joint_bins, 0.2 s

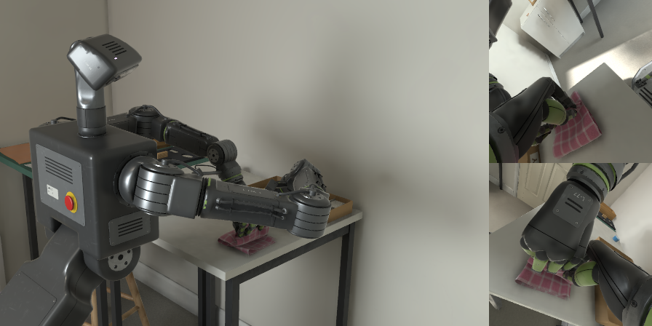R joints 75 42 -81 87 117 -62 -53, 474 -93 51, -10 15 -98, 2 99 14, 0, tips 16 39 125, 19 55 126, 4 50 127, -13 47 122, -28 49 109. L joints 89 14 -97 97 89 -53 -8, 402 -93 49, 6 12 -99, 1 99 12, 0, tips 11 -37 125, 17 -50 125, 4 -50 125, -13 -48 122, -28 -49 109. Torso joints 304. Base. Camera -680 -1190 753, 67 67 -31, 71 -70 2

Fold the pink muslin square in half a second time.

122 132 132 126 134 129 117 0 128 128 128 128 128 128 128 128 128 128 128 128 128 128 128 129 120 126 122 126 124 131 1 128 128 128 128 128 128 128 128 128 128 128 128 128 128 128 128 128 128 128
